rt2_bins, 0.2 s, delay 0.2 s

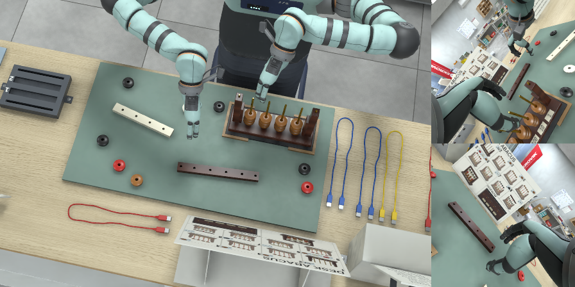R 594 -148 1006, 0 0 -100, 99 13 0, 49, tips 13 9 105, 17 70 106, 4 71 106. L 478 25 1070, 0 1 -100, -97 26 1, 50, tips 13 -8 104, 17 -70 106, 3 -70 105. Base. Camera 1327 0 2583, -40 -5 -92, -18 98 3

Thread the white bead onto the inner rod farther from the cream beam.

0 152 104 109 128 128 128 98 128 128 128 128 128 128 128 128 128 128 95 118 129 128 123 98 128 128 128 128 128 128 128 128 128 128 128 128
